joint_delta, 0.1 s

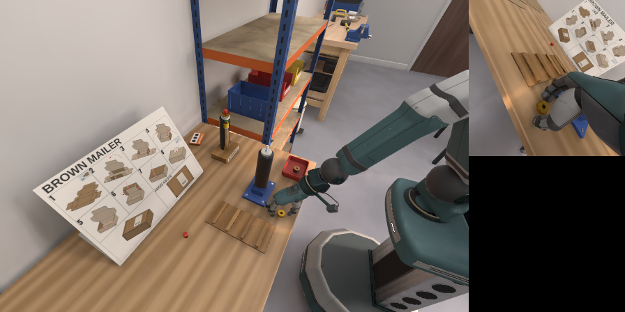R joints -19 17 131 -5 0, 498 171 795, 0 0 -100, 94 33 0, 42, tips 15 18 124, 24 75 125, 6 75 125. Torso joints 486. Base. Camera 526 598 1440, 24 -68 -70, -93 -36 3

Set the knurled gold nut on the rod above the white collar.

R500500500500500494t500504500i500495500m500495500 B500500500
